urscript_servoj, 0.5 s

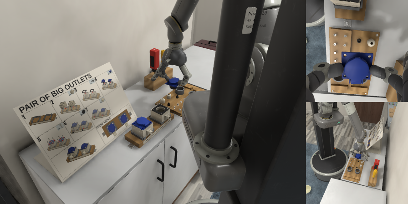R joints -2 38 14 110 -25 37 -31, 575 145 136, 0 -1 -100, 67 74 0, 48, tips 0 -37 161, 30 103 173, 0 34 163, -30 95 176. Torso joints 780. Base. Camera -335 336 674, 81 -8 -58, -10 -99 -1
servoj([-0.0380, 0.6717, 0.2427, 1.9165, -0.4303, 0.6527, -0.5495])
rq_move(174)
set_thumb([0.000, -0.037, 0.161])
set_index([0.030, 0.103, 0.173])
set_middle([0.000, 0.034, 0.163])
set_ring([-0.030, 0.095, 0.176])
set_torso([0.780])
set_base([0.000, 0.000, 0.0000])

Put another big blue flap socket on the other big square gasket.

servoj([-0.3302, 0.5715, 0.0212, 2.0716, -0.1488, 0.5623, 0.3218])
rq_move(200)
set_thumb([0.000, -0.033, 0.159])
set_index([0.030, 0.108, 0.170])
set_middle([0.000, 0.028, 0.161])
set_base([0.000, 0.000, 0.0003])
